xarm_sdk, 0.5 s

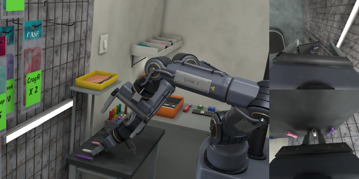R 587 162 17, 70 6 -71, -8 100 0, 24. L 373 432 290, 50 -2 -87, 86 7 50, 110. Base. Camera -66 1416 713, 36 -89 -28, -91 -40 10
right.set_servo_cartesian([586.5, 161.9, 16.6, 179.8, 45.0, -175.6])
right.set_gripper_position(182)
left.set_servo_cartesian([372.5, 432.2, 289.8, 150.1, 2.8, 93.1])
left.set_gripper_position(850)
base.move(0.0, 0.0, 0.0)

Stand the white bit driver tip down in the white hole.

right.set_servo_cartesian([586.2, 162.1, 16.4, 179.8, 45.0, -175.6])
right.set_gripper_position(172)
left.set_servo_cartesian([372.4, 432.3, 289.8, 150.0, 2.7, 93.1])
base.move(0.0, -0.1, 0.0)
